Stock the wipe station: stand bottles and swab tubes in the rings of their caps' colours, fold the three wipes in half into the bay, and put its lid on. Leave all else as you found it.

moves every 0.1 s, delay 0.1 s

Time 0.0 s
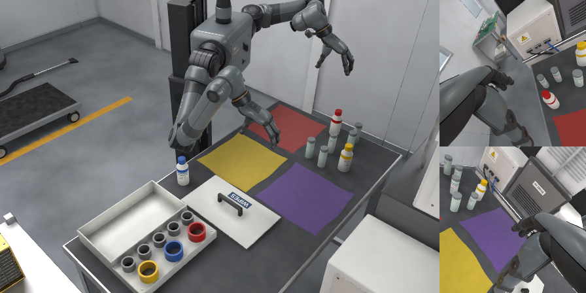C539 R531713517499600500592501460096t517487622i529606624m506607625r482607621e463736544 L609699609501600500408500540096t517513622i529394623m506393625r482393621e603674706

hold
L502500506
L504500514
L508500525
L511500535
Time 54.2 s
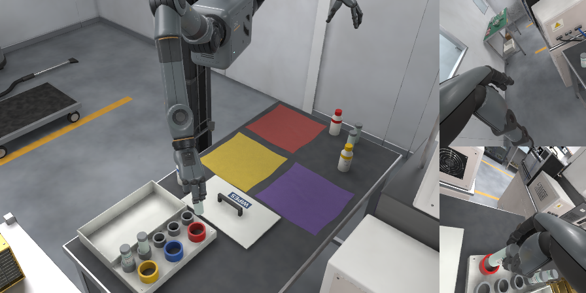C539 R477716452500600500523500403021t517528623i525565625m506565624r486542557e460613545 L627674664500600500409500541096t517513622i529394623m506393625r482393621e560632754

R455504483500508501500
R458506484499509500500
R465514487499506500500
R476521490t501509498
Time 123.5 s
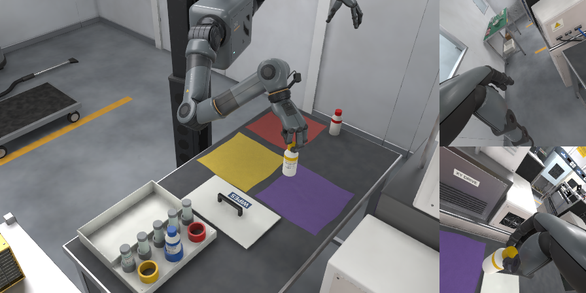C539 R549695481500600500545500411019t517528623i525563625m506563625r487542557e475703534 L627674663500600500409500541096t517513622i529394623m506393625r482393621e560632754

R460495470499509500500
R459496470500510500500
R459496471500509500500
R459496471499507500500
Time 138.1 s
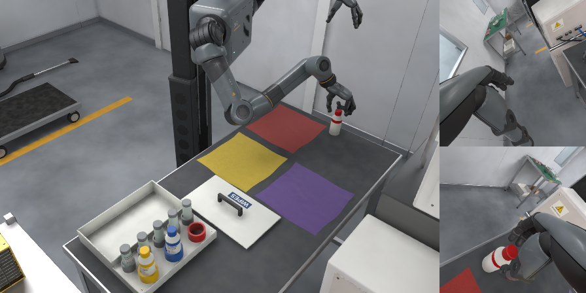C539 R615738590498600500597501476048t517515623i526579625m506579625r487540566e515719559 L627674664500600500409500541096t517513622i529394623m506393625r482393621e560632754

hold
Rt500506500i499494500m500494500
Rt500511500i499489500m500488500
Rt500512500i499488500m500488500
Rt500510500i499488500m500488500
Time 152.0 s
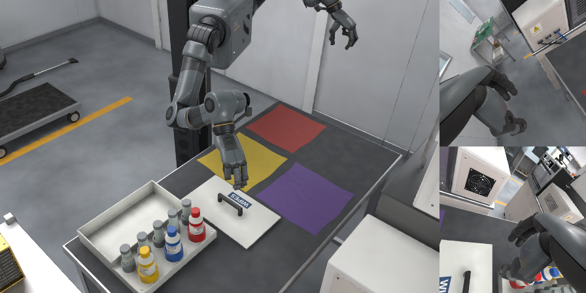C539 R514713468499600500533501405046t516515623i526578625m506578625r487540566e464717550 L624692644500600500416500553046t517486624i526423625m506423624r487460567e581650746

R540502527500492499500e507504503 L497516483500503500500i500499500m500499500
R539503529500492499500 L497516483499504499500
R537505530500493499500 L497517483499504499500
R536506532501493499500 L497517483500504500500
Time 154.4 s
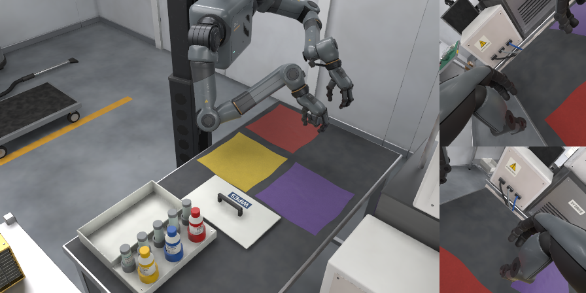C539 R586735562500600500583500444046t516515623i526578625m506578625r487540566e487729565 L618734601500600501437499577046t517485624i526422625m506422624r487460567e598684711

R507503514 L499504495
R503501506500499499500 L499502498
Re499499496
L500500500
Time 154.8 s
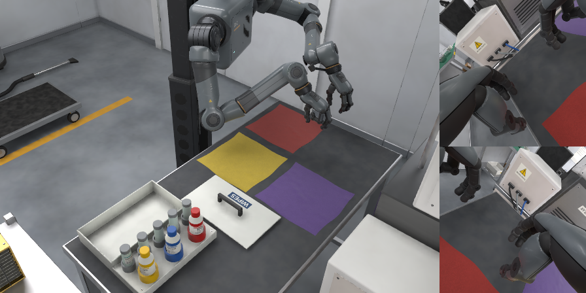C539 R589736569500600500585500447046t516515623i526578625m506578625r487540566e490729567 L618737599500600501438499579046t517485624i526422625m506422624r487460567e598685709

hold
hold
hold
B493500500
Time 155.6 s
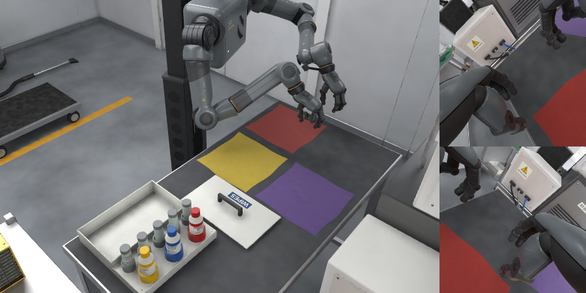C539 R580737572500600501585500447046t516515623i526578625m506578625r487540566e482729569 L609737603499600501438499579046t517485624i526422625m506422624r487460567e591685712

B443500499
B448500499
B457500499
R502502499 L502502499 B470500499
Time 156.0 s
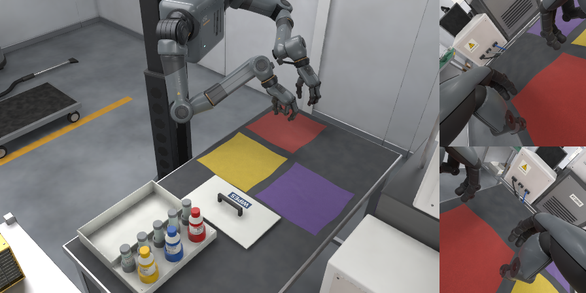C539 R555736583501600500585499447046t516515623i526578625m506578625r487540566e456729581 L584736613500600500438500579046t517485624i526422625m506422624r487460567e565685724

B486500500
hold
hold
hold
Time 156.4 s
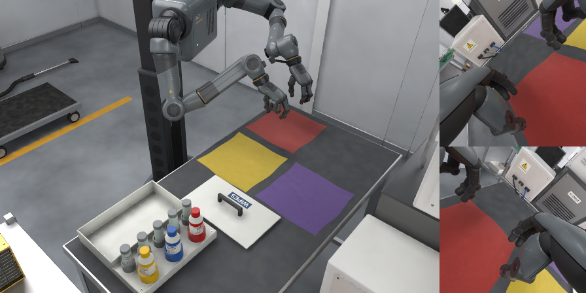C539 R552736585501600500585500447046t516515623i526578625m506578625r487540566e453729582 L581736614500600500438500579046t517485624i526422625m506422624r487460567e562686725

hold
hold
hold
hold
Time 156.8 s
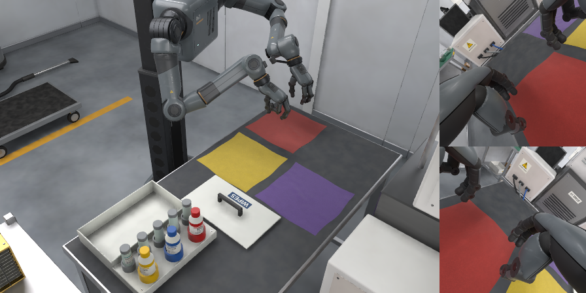C539 R552736585501600500585500447046t516515623i526578625m506578625r487540566e453729582 L581736615500600500438500579046t517485624i526422625m506422624r487460567e562685725

hold
hold
R499504500 L499504501
R499509500 L500509501
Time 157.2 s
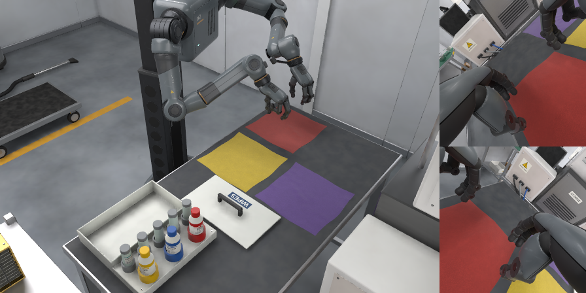C539 R553737584501600500585500447046t516515623i526578625m506578625r487540566e453729582 L581737615500600500438500579046t517485624i526422625m506422624r487460567e562686725

R500515500 L501515500
R501520500500500501500 L502519500
R500523501 L501522501
R499524501 L501523501
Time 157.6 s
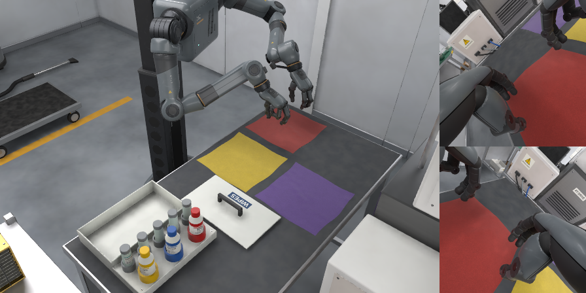C539 R553744584500600500585501447046t516515623i526578625m506578625r487540566e450730583 L582744615500600500438500579046t517485624i526422625m506422624r487460567e561688725

R499524501500499500500 L501524502
R500523500 L501523501500500499500
R500522500 L501521501
R500519500500500501500 L501518501
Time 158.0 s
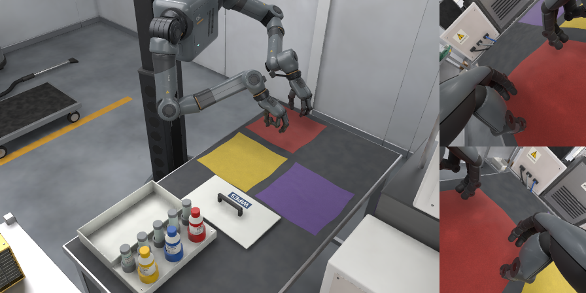C539 R552755585499600500585501448046t516515623i526578625m506578625r487540566e446730584 L583755615501600501438500579046t517485624i526422625m506422624r487460567e558694724

R500514500 L501513501
R500509501 L500509500e500501498
R500505501 L500505500
hold
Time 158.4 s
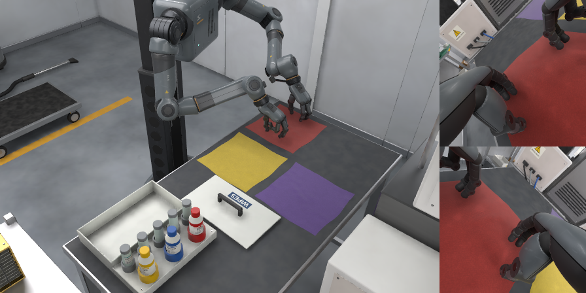C539 R552760585498600500585502447046t516515623i526578625m506578625r487540566e445730585 L583759615501600500438500579046t517485624i526422625m506422624r487460567e558695724

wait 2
R499500500 L500500500
R499502500 L500502500
R500503500 L500503500
R500503500 L500503500
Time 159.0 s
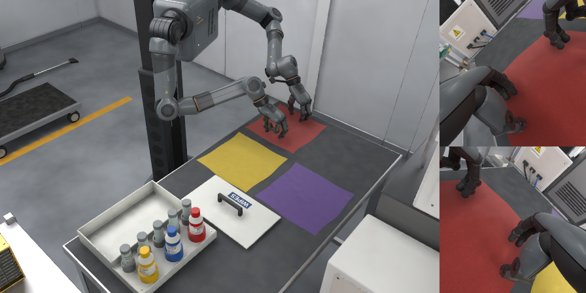C539 R552760585498600500585502447046t516515623i526578625m506578625r487540566e445730585 L583760615501600500438500579046t517485624i526422625m506422624r487460567e558696724

R500503500 L500503500
R500503500 L500503500
R500503500 L500504500
R500504500
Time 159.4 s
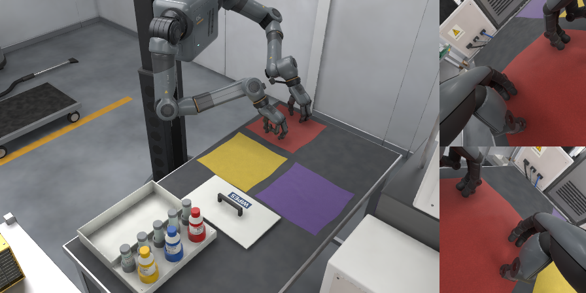C539 R552762585498600500585502447046t516515623i526578625m506578625r487540566e445730585 L583761615501600500438500579046t517485624i526422625m506422624r487460567e557696723

R500504499 L500504501
R500505499
Ri500501500 Lt499500500
Rm500501500 Lt499500500
Rt501501501 L500505500
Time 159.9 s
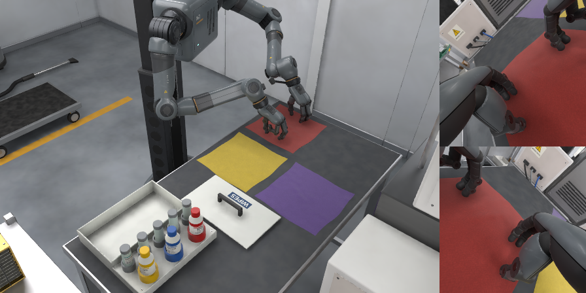C539 R552762585499600500585501448046t516515623i526578625m506578624r487540566e444730585 L583761615501600500438500579046t517485623i526422625m506422624r487460567e557696723

hold
Lm500500501
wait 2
R501504500
R501504499500500501500 L500505501501500501500
R501504499501500502500
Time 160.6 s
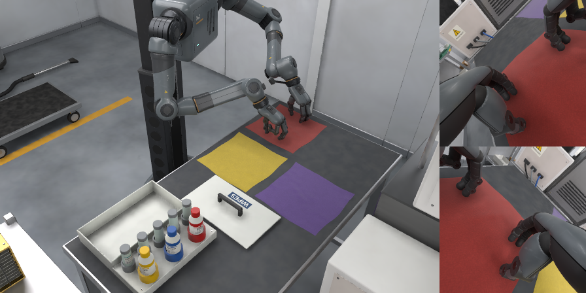C539 R552762585498600501585502448046t516515624i526578625m506578624r487540566e445731585 L583761615501600500438501579046t517485623i526422625m506422625r487460567e557696723

Rt501501500 L500504500
hold
L500505500
Rt500503499i500499500m500499500 Lt500497500i500501500m500502500
Rt500508499i500497500m500497500r500500499 Lt501489499i500505500m500505499r500500498
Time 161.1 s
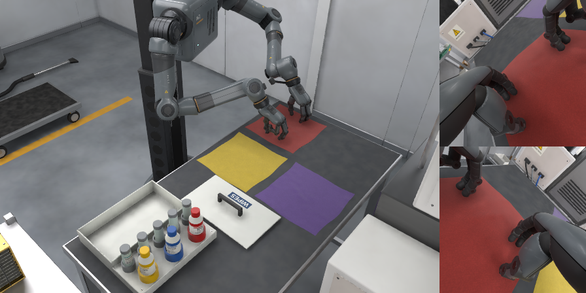C539 R552762585498600501585503448044t517517624i526577624m506577624r487540566e445731585 L583761615501600500438500579046t517485623i526422625m506422625r487460567e557696723

Rt500513498i500494499m500494499r500500497 Lt501482497i499508499m500508498r500500497
Ri499494499 L500504501t502481497i499509499m500509498r500500497
Rt501511498i499491499m500493499r500500497 Lt501484496i499512498m500509498r500500497
R498504501t499492501i500499501m500502501r500500503 L499505502t499511502i500501500m500496502r500500502
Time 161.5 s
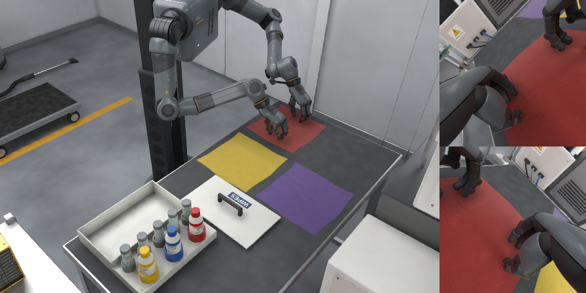C539 R553762585498600501585503448026t518530622i526575624m506571623r487540563e445731585 L583761615501600500438500579019t518465620i526427624m506432622r487460563e557696723

Rt499495501i500501500m500502501 Lt499513503i500501500m500496502r500500503
Rt499492501i500497500m500502501 Li500500501
Rt500499501m500498500 Lt500503501i500500501
Lt500495500i500502500m500503500
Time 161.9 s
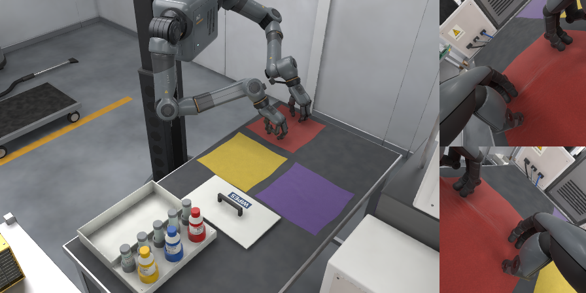C539 R552762585498600501585502447035t517523623i526576624m506572624r487540567e445731585 L583761615501600500438501579031t517475623i526427625m506429624r487460566e557696723

Rt501503500i500498500 Lt501487498i500506499m500507499r500500497
Rt501515497i499493499m500494499r500501498 Lt501485496i499507498m500508498
Rt502524493i499487498m500490497r500500497 L500504501t501491498i499507499m500505499r500500497
Rm500491497r500500497 L500504502t499512502i500502500m500495501r500500503
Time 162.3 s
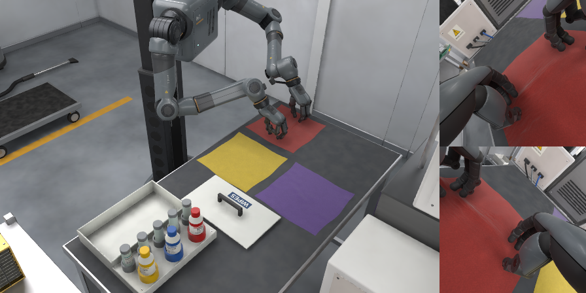C539 R553762585498600501585502447016t518537621i526574624m506565623r487541565e445731585 L583761615501600500438501579013t518462620i526429624m506437623r487460563e557696723

Rt501512496i499487498m500493498r500500497 Lt499512503i500504501m500495502
R500500500500500500500t499482506i500497501m500506503r500500503 L500500500500500500500t499509502
Rt498479506 Li500505500
hold
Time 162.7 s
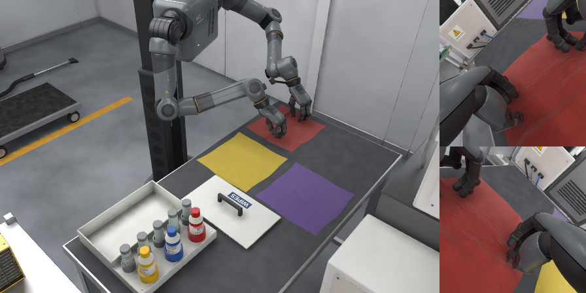C539 R553762585498600501585502447017t517532623i525566625m506566624r487540566e445731585 L583761615501600499438501579026t517474623i525431625m506432625r487460567e557696723

Li500503499
Ri500503500
Li500501500
Li500499500
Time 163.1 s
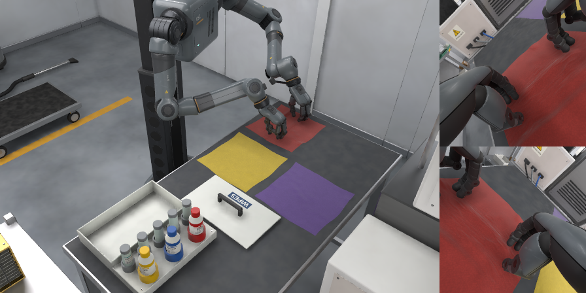C539 R553762585498600501585502448025t516526623i525567625m506568624r487540567e445731585 L583761615501600500438501579025t517474623i525434624m506431625r487460567e557696723

Li500498500m500501500
R500501500i500500501 Li500499500
R500502500 L500502500
R500504500 L500503500
Ri500501500 L500504500m500502500
hold
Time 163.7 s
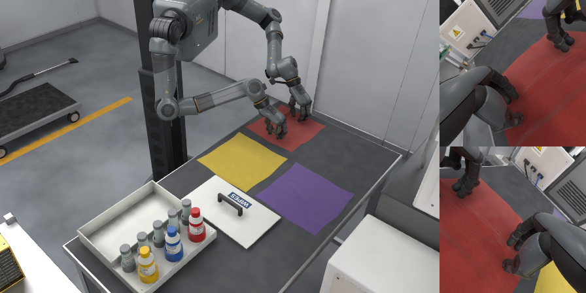C539 R553762585499600501585502447025t516526623i525567625m506568625r487540567e445730585 L583761615501600500438501579026t517474623i525433624m506432625r487460567e557696723

R500505500 L500505501
Ri500501500 Lt500499500
hold
Rt500504500i500495500m500495500 Lt500496500i500504500m500506499
Lm500506500
Ri499494500m500495500 Lt500496500i500504500m500505500
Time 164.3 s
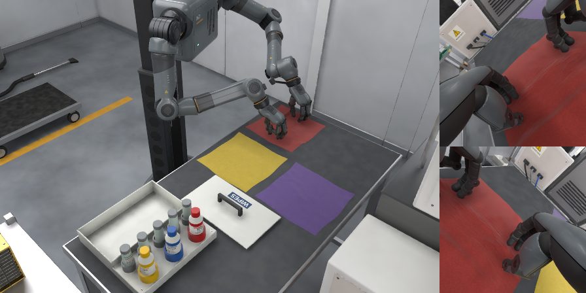C539 R553762585499600501585501447025t516526623i525567625m506567625r487540567e445731585 L583761615501600500438501579024t517474623i525433624m506433625r487460567e557696723

Rt500503500i500499499m500495500 L501505500t500496500i500505500m500505500
R499506501t500503500i500499499m500495500 Lt500495500m500505500
Rt500503500m500495500 L501504500i500505500m500505500
Rt500503500m500499500 Lt500493500i500505500m500505500
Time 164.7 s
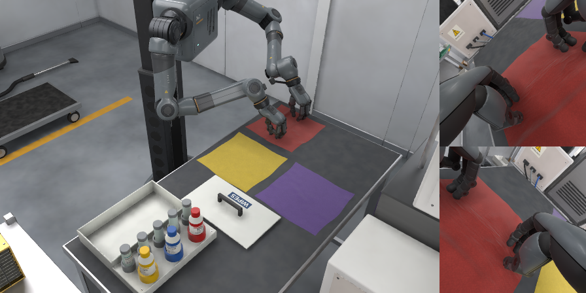C539 R553762585499600501585501447017t516530623i525566625m506561625r487540567e445731585 L583761615501600500438500579016t516472624i525439625m506441625r487460567e557696723

R499505501t500504500 Lt500493500i500505500m500505500
R499505501 Lt501492499i500505500m500505500
Rt500504500 Lt501490499i500505500m500505500
Rt500504500 Lt501489499i499506500m500506500
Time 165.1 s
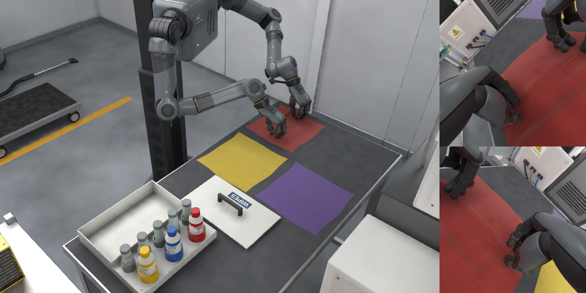C539 R553762585499600500585501448013t516534623i525565624m506562625r487540567e445731585 L583760615500600500438500579007t516471625i524446625m506448625r487460567e557696723

Rt500504500m500499500 L502504499i499506499
Rt500505500i500501500 Lt501487498
Rt501505500 Lt501487498
Rt501507498i500497500m500496499 Lt501488499
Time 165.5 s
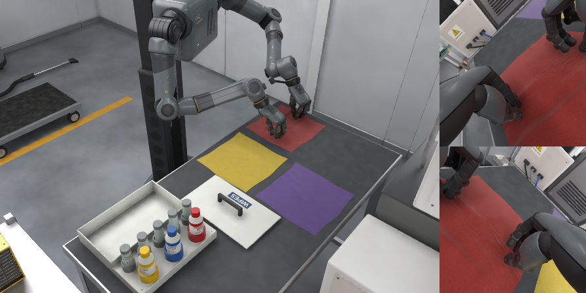C539 R553762585498600501585502448011t516536624i525565624m506561625r487540567e445731585 L582760615500600500438500579000t516465625i524452624m506453625r487460567e557696723

Rt503519493i499490498m500490496r500500497 Lt501487497i500503499m500503498
R501505498t504530486i499484495m500485493 L503504499t503475491i499509496m500508495r500500497
Rt504528486i499486495m500487494r500500497 Lt505464484i499515493m500513492
Rt503519489r500500497 Lt506462481i499517492m500514491r500500497
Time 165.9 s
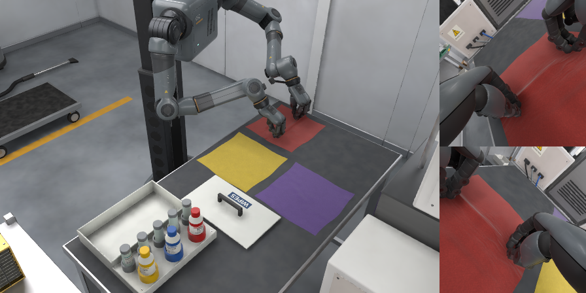C539 R553762585498600501585502448000t518550620i525559623m506554622r487540565e445731585 L583760615500600500438500579000t516462625i524452624m506454624r487460566e557696723

R501500499500500500500t499489505i500502502m500503503r500500503 L501500499500500500500r500500497
Rt499492505i500499502m500500503 L500500499t506465482r500500497
R501501499t499495503i500498501m500499502 Lr500500497
Rt499501501i500496500m500496500 Lr500500497
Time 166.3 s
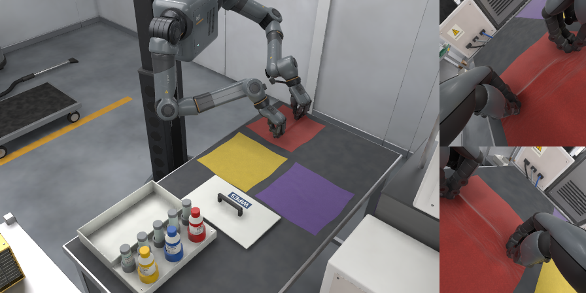C539 R553762585499600501585502448000t517544623i524558625m506553624r487540566e445731585 L583761615500600500438500579000t516459624i524452624m506455624r487460561e557696723

Ri500495500m500495500 L500500500
Ri499494500 Lr500499497
Ri499493499
Rt500503499i499492498
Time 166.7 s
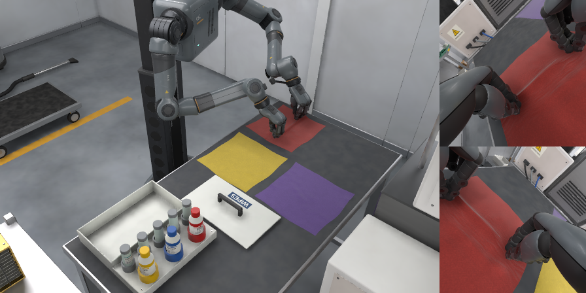C539 R553762585499600501585501448000t517544624i524555626m506550625r487540567e446731585 L583760615500600500438500579000t516459624i524452624m506455624r487459559e557696723

Rt502515495i499491497m500492496r500500499 Lr500499499
R498501501t501513495i500494497m500495496 L500498500t505469485i499514493m500510493r500499500
R498497501t501501498i500502499m500504499 L500494500t503486493i500500499m500498497r500501504
R499491501t500498499i500500499r500500501 L501490500t502496498i500498500m500495500r500502508
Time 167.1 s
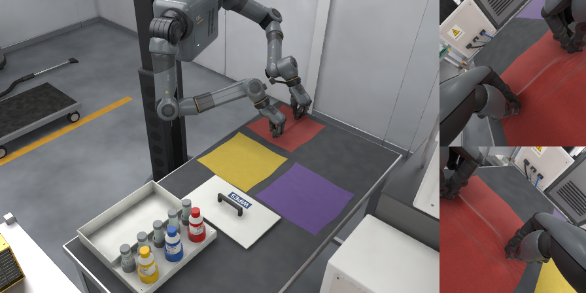C539 R553762585499600501585502448000t517544624i524554626m506548625r487540566e445731585 L583760615500600500438500579000t516459624i524452624m506455623r487458557e557696723

R498486503t500489500i501506500m500510501r500500501 L501488501501500500500t501508500i501489501m500488502r500501508
R496486504499500500500t500493501i500501500m500505501 L501490502t501504500i500495500m500493502r500500506
R495489504t500491500i501506499m500508500 L501493502t500509500i501492500m500490501
R496494503t500496500i500503500m500503500 L501496501t500504500i500497500m500497500
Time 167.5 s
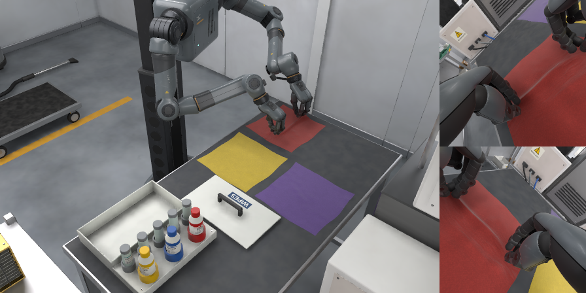C539 R552756586499600500585501448004t517537624i524558625m506557625r487540567e445731585 L583755615500600501438499579003t517463623i524443625m506443625r487460566e559694724

Rt500492500i501508500m500508500 L501498500t500508500i501493500m500493500
Rt500488500i501511500m500511500 Lt500511500i501489500m500489500
R500500500t500484500i501515500m500515500 Lt500515500i501485500m500485500
Rt500483500i502517500m500517500 Lt500517500i502483500m500483500
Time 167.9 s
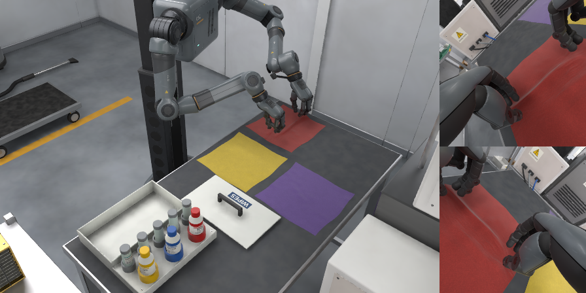C539 R551756586498600500585501448021t517528624i525566625m506566625r487540567e445731586 L584755615500600501438499579019t517471623i525435625m506435625r487459567e559693724

Rt500482500i502517500m500517500 Lt500518500i502483500m500483500
Rt500482500i502517500m500517500 Lt500518500i502483500m500483500
Rt500482500i502517500m500517500 Lt500518500i502483500m500483500
Rt500483499i501515500m500517500 Lt500517499i502484499m500483500
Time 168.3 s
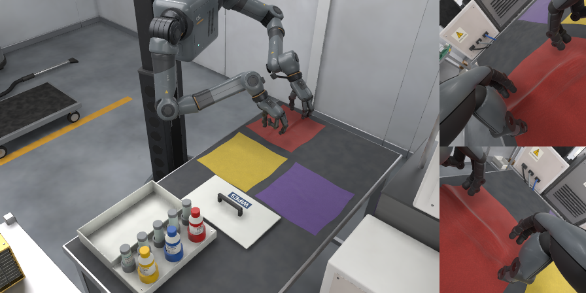C539 R551755586498600500585501448065t517506624i527588625m506588625r487540567e445731586 L584755615500600501438499579063t517493624i527413625m506413625r487459567e559693724

Rt500487498i501510499m500514500 Lt500514498i501487498m500485500
Ri501507499
hold
hold
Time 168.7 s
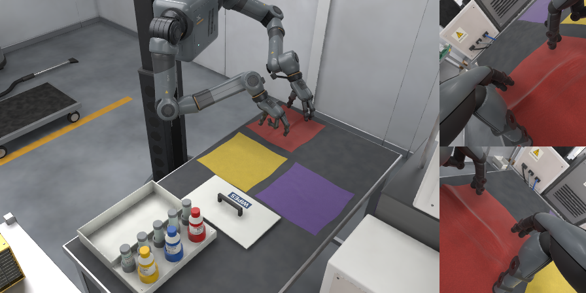C539 R551755586498600500585501448096t517488622i529605624m506606625r487540567e445731586 L584755615500600501438499579096t516512622i529395624m506394625r487459567e559693724

hold
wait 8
R500503500 L500503500
R500509500 L500508500
R500512500 L499512500
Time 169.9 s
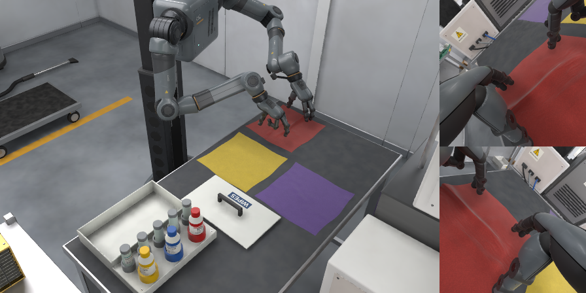C539 R551757586498600500585502448096t517487622i529605624m506607625r487540567e445731586 L584756615500600501438499579096t516513622i529394623m506393625r487459567e558694724

R500511500 L499511500
R500507500 L500508501
hold
hold
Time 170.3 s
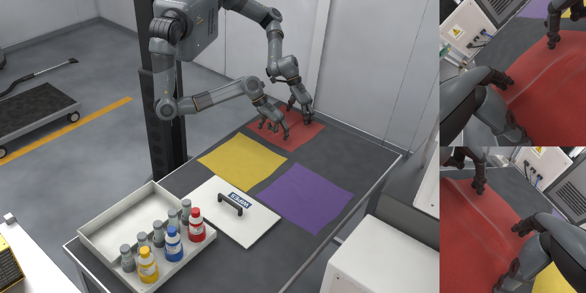C539 R551760586498600500585502448096t517487622i529605624m506607625r487540567e444731586 L584760616500600501438499579096t516513622i529394623m506393625r487459567e558696723

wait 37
R500501500 L500501500
R500503500 L500503500
R499504500 L500504500
R499504500 L500504500
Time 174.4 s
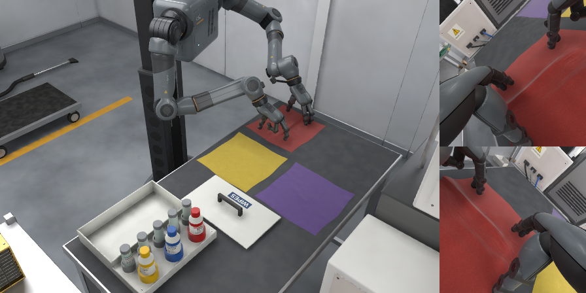C539 R551761586498600500585502448096t517487622i529605624m506607625r487540567e444731586 L584760616500600501438499579096t516513622i529394623m506393625r487459567e557696723

R500504500 L500505500
R501505500 L500506500
R501506500
hold
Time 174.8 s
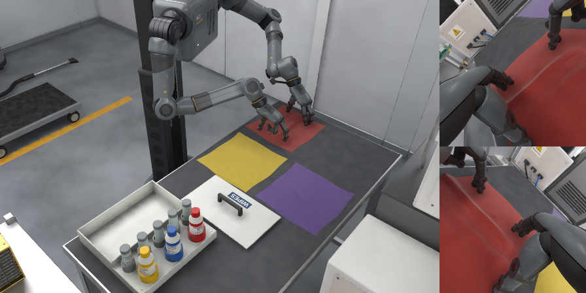C539 R551762586499600500585501447096t517487622i529605624m506607625r487540567e443731586 L584761615501600500438501579096t516513622i529394623m506393625r487459567e557697723

L500505500501500501500
R500505500 L500506500
hold
R500506500
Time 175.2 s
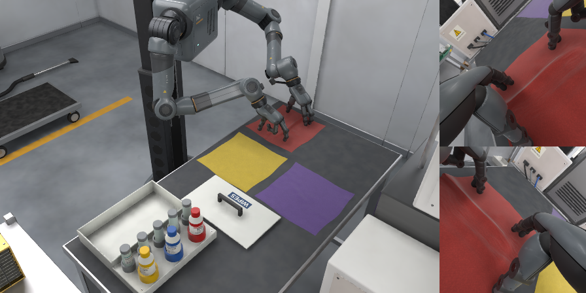C539 R551762586500600499585500447096t517487622i529605624m506607625r487540567e443731587 L584761616502600500438502579096t516513622i529394623m506393625r487459567e557697723

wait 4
Lt501500500
Rt501500500
hold
hold
Rt501500499
hold
hold
Rt500501501
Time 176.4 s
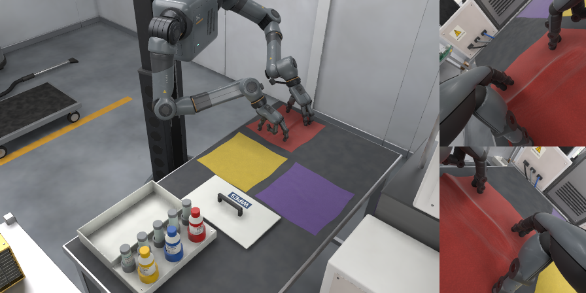C539 R551763587500600499585499447096t518487621i529605624m506607624r487540567e443731587 L584761616502600499438502579096t517513622i529394623m506393625r487459567e557697723

hold
hold
Rt499499500
hold
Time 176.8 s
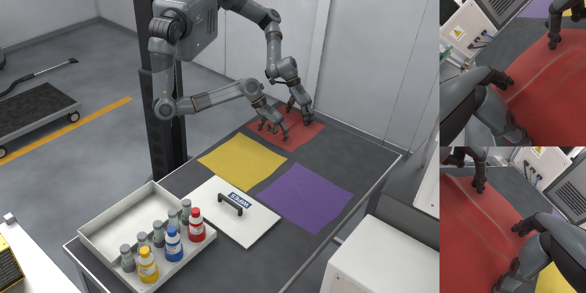C539 R551762587500600499585500447096t517488622i529605624m506607625r487540567e443731587 L584761616502600499438502579096t517513622i529394623m506393625r487459567e557697723

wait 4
Rt499499499
hold
hold
hold
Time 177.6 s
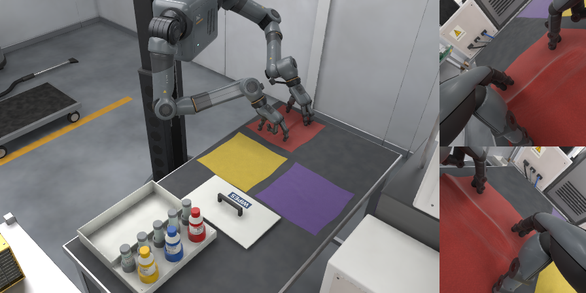C539 R551762587500600499585500447096t517488622i529605624m506607624r487540567e443731587 L584761616502600499438502579096t517513622i529394623m506393625r487459567e557697723

Rt500501500 L500506500501500501500
Rt500502500m500499500
Rt500503501 L500506500500500501500
Rt500504501
